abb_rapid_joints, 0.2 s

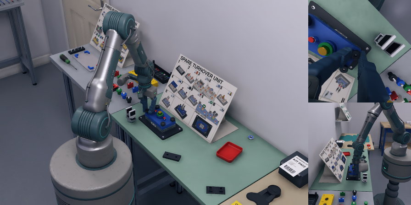R joints -18 36 116 0 27 10, 492 151 927, 1 0 -100, -15 99 0, 22. Torso joints 260. Base. Camera -746 -1081 2218, 59 56 -58, 68 -74 -2
MoveAbsJ [-18.1,36.0,116.4,-0.1,26.7,9.5], vmax, fine, tool0;
g_MoveTo 21.8;
Set_torso [259.9];
Set_base [0.0,0.0,0.0];

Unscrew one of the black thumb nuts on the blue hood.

MoveAbsJ [-18.1,35.7,117.1,-0.4,27.4,-19.7], vmax, fine, tool0;
g_MoveTo 0.0;
Set_base [-0.1,-0.1,0.0];
